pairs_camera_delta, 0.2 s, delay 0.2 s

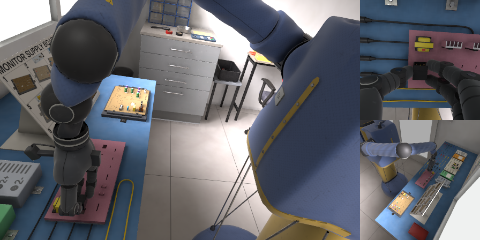R -232 182 526, -17 80 57, -3 -58 81, 20, tips 0 -22 176, 15 21 178, -15 20 178. Camera 531, 17 -83 -53

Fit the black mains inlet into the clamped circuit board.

position x=+1 y=-58 z=+25 grip=-15 thumb thumb_x=+0 thumb_y=+19 thumb_z=-8 index index_x=+0 index_y=-15 index_z=-5 middle middle_x=+0 middle_y=-15 middle_z=-6
